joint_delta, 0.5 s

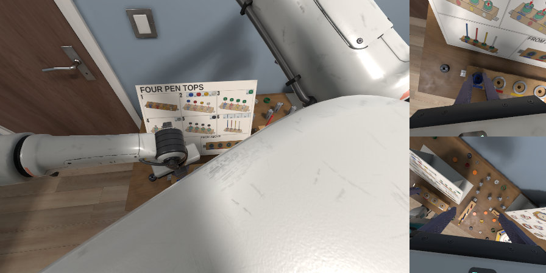R joints 118 -11 83 99 61 97 88, 329 -501 357, 0 0 -100, 0 -100 0, 128. L joints 87 -1 -110 105 -107 74 -77, 327 -66 49, 15 -2 -99, -14 -99 0, 29. Torso joints 381. Base. Head -34 57. Camera 128 -40 557, 46 -31 -83, -57 -82 0

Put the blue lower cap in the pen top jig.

R500501500500500500499500 L499500499499499499500515 B500500500 E501500
